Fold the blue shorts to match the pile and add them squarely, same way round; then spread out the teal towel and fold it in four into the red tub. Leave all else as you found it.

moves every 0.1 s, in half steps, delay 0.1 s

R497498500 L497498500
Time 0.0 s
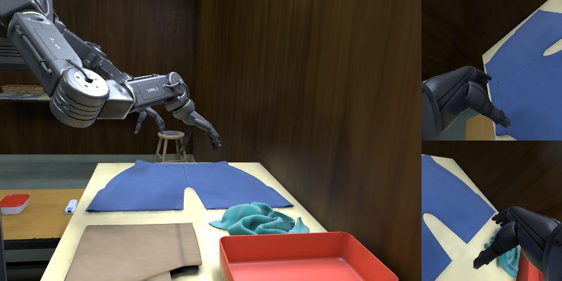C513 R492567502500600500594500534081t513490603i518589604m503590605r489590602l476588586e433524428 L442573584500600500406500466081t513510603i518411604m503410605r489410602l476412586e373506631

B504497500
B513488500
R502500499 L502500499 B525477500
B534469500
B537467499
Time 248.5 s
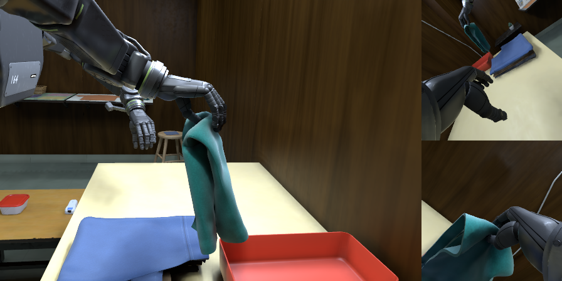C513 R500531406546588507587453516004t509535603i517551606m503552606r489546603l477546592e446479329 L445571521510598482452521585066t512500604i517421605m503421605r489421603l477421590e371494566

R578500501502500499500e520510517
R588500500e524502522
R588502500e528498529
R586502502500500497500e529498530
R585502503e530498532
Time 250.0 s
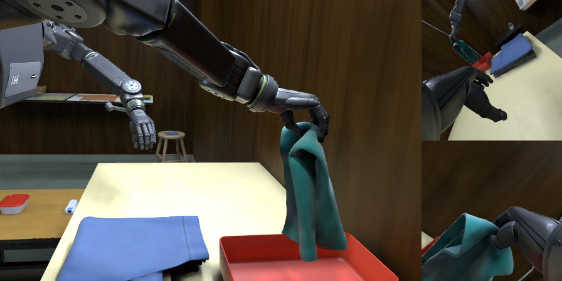C513 R550535410548587508586451515004t509535603i517551606m504552606r489546603l477546592e463481349 L445571521510598482452521585066t512500604i517421605m503421605r489421603l477421590e371494566

R562508507l500499500
R549512505500500497500
R539512506
R534514505
R531514505
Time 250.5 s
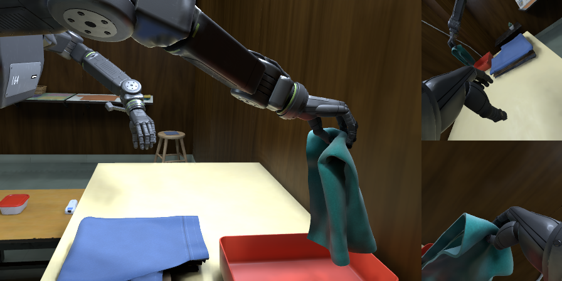C513 R561538411549587509586451515004t509535603i517551606m504552606r489546603l477545592e467485357 L445571521510598482452521585066t512500604i517421605m503421605r489421603l477421590e371494567

R527516503
R521520503
R514520501
R510522499
Re506510516
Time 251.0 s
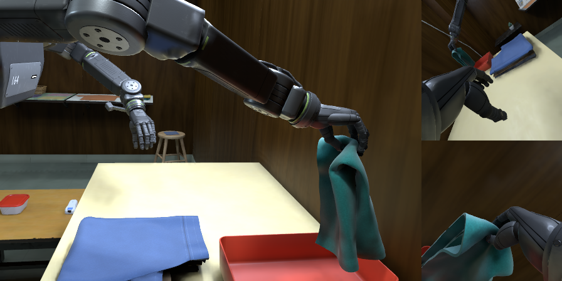C513 R566542412549587509585450515004t509535603i517551606m504552606r489546603l477545592e469489362 L445571521510598482452521585066t512500604i517421605m503421605r489421603l477421590e371494567

R502508499
hold
hold
hold
hold
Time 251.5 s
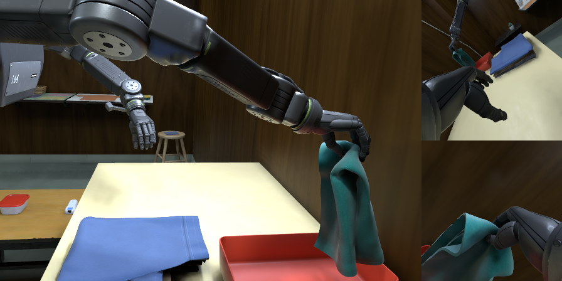C513 R567543412549587509585450515004t509535603i517551606m504552606r489546603l477545592e469489363 L445571521510598482452521585066t512500604i517421605m503421605r489421603l477421590e371494566

hold
hold
hold
hold
hold
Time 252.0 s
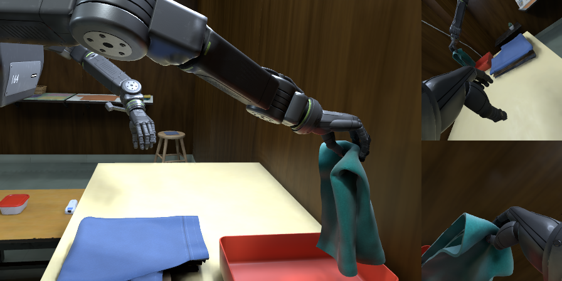C513 R567543412549587509585450515004t509535603i517551606m504552606r489546603l477545592e469489363 L445571521510598482452521585066t512500604i517421605m503421605r489421603l477421590e371494566

hold
hold
hold
hold
hold
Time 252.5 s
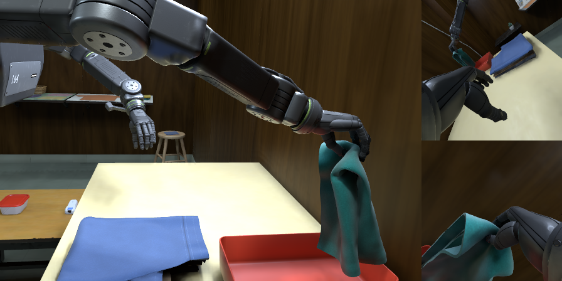C513 R567543412549587509585450515004t509535603i517551606m504552606r489546603l477545592e469489363 L445571521510598482452521585066t512500604i517421605m503421605r489421603l477421590e371494566

hold
hold
hold
R503508500500502497500
R508520501500502494500
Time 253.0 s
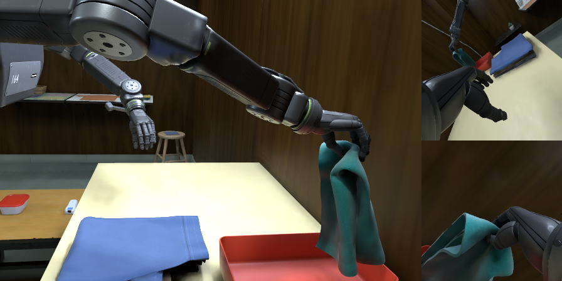C513 R567543412549587509585450515004t509535603i517551606m504552606r489546603l477545592e469489363 L445571521510598482452521585066t512500604i517421605m503421605r489421603l477421590e371494566

R515530502
R524534503502500493500
R535534507502500493500
R543534510502500490500
R545532509502500490500
